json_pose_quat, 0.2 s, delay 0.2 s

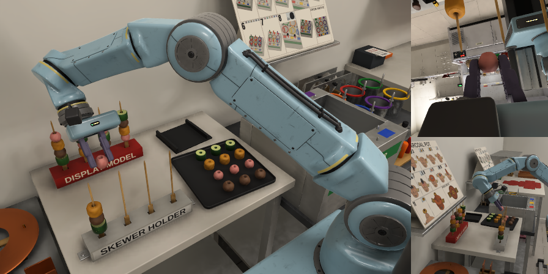R 477 357 233, -65 -1 -76, 1 -100 1, 25. Base. Camera -94 481 669, 67 -47 -57, -57 -82 0
{"arm": {"position": [0.477, 0.357, 0.233], "rotation": [0.006, 0.938, 0.001, -0.346], "gripper": 0.025}, "base": [0.000, 0.000, 0.000]}

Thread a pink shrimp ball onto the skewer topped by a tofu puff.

{"arm": {"position": [0.463, 0.396, 0.219], "rotation": [0.004, 0.938, 0.001, -0.346], "gripper": 0.021}}
